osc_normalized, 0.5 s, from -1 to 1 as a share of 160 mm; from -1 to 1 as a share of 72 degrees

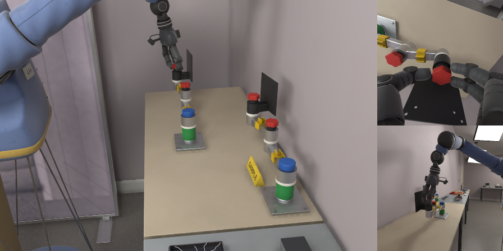R 686 216 207, 21 -3 -98, -12 99 -6, 36, tips 0 -29 158, 15 28 160, -15 31 159. Base. Camera 447 -1354 712, 16 88 -44, 98 -19 -3

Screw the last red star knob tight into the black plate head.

[-0.001, 0.006, -0.003, -0.003, 0.002, 0.017, 0.73, 0.000, 0.062, -0.023, 0.000, -0.047, -0.017, 0.000, -0.042, -0.015, 0.000, 0.000, 0.000]
